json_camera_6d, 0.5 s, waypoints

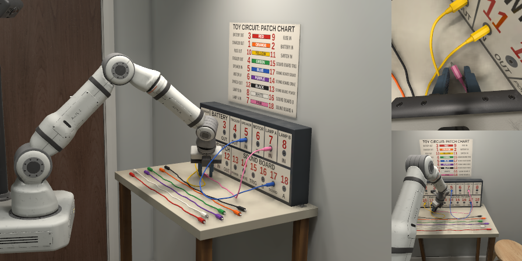R 37 159 2079, -1 75 67, 100 1 0, 28. Base. Camera 592, 1 -98 -20
{"arm": {"position": [0.037, 0.159, 2.079], "rotation": [0.004, -0.665, 0.747, 1.000, 0.010, 0.004], "gripper": 0.028}, "base": [0.000, 0.000, 0.000]}

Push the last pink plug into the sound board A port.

{"arm": {"position": [0.037, 0.159, 2.080], "rotation": [0.004, -0.659, 0.753, 1.000, 0.010, 0.004], "gripper": 0.000}, "base": [0.000, 0.000, 0.000]}
